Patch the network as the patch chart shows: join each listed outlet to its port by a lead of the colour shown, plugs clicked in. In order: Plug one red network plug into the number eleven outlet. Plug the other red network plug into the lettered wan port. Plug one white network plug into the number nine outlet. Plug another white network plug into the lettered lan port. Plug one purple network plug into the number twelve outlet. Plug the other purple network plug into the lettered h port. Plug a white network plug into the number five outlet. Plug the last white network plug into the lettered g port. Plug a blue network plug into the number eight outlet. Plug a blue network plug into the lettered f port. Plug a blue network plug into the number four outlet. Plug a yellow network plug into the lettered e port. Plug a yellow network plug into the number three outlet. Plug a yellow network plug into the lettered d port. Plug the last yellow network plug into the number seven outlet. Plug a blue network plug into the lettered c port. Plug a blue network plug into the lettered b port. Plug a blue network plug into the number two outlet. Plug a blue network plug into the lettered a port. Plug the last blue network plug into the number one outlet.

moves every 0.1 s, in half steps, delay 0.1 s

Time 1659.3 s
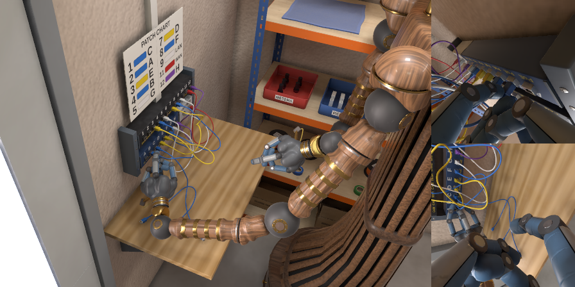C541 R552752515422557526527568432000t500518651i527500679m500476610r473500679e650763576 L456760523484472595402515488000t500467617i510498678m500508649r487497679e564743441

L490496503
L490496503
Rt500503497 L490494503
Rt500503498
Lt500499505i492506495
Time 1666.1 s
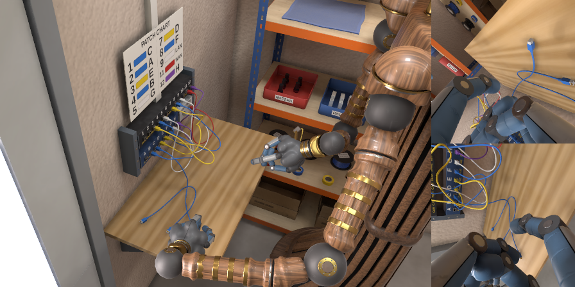C541 R552752515422557526527568432000t500517653i527500679m500476610r473500679e651763575 L499779457527552581485586451000t500467616i520500679m500508648r480500679e583724392

Rt500505493
Lt500499506
hold
L500498504t500499503
Rt500503497
hold
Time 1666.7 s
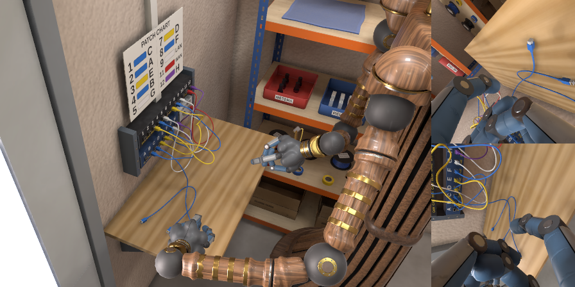C541 R552752515422557526527568432000t500518651i527500679m500476610r473500679e651763575 L499779457526552581484586451000t500467617i520500679m500508649r480500679e583724392

Rt500503498 Lt500499504
hold
Rt500503499 L502498502498500502500t500499505
L499498506494500503500t500499506
L493500511488502505500
Rt500505494 L487500515483504508500
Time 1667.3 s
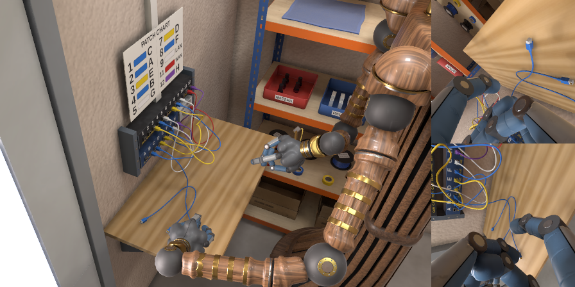C541 R552752515422557526527568432000t500517654i527500679m500476610r473500679e651763575 L498779458526554580483584449000t500467616i520500679m500508648r480500679e583724392

Rt500505493 L482502520477506512500t500499503
Rt500505493 L478504524473506514500
L476504526469506515500
L474504526467506515500t500499504
L476504526469506515500
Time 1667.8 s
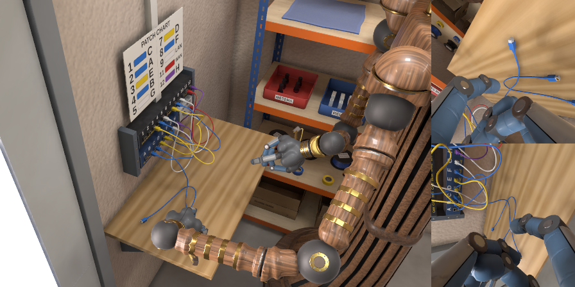C541 R552752515422557526527568432000t500518651i527500679m500476610r473500679e651763575 L493781462524570567473571435000t500467616i520500679m500508648r480500679e576718390

Rt500503497 L476504526469506515500t500499505
L476506526469506515500t500499506e459478512
Rt500503498 L474510526469506515500
L474518528469506515500
Rt500503499 L472524529469506515500t500499503
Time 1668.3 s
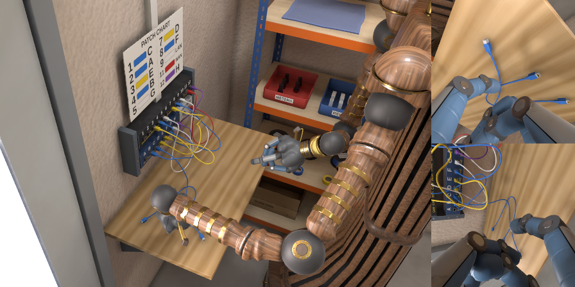C541 R552752515422557526527568432000t500518652i527500679m500475610r473500679e651764575 L484784468516591539460542418000t500467617i520500679m500508649r480500679e565710392

Rt500503499 L473530531469508517500
Rt500504498 L473536531469508517500
Rt500505494 L474536528471506515500t500499504
L476532524475504512500
L482524520481504510500t500499505
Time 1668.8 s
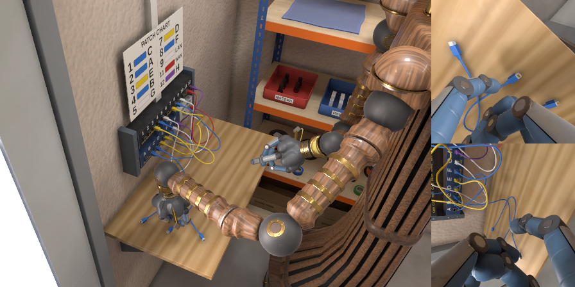C541 R552752515422557526527568432000t500517655i527500679m500476610r473500679e651764575 L475794475504599510450511414000t500467616i520500679m500508648r480500679e551706402

Rt500504495 L489516515487504509500
L495510508493502507500t500499506
hold
Rt500503497 Lt500499503
hold
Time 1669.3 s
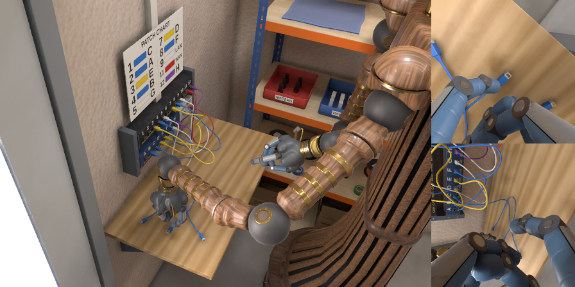C541 R552752515422557526527568432000t500518651i527500679m500476610r473500679e651764576 L472799478498600499448498415000t500467617i520500679m500508649r480500679e546705408

Rt500503498
L504500502t500499504
Rt500503499 L504506502
Rt500504497 L504512500t500499505
Rt500505494 L504518498498500498500t500499506
